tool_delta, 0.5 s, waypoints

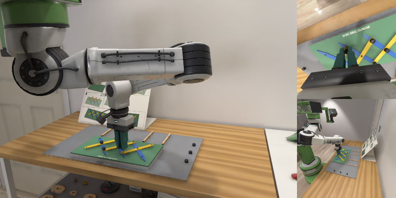R -117 397 834, 0 100 0, -86 0 51, 13. Base. Camera 461, -1 25 97, 100 4 0

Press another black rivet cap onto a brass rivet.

R500500508500500500487 B500500500
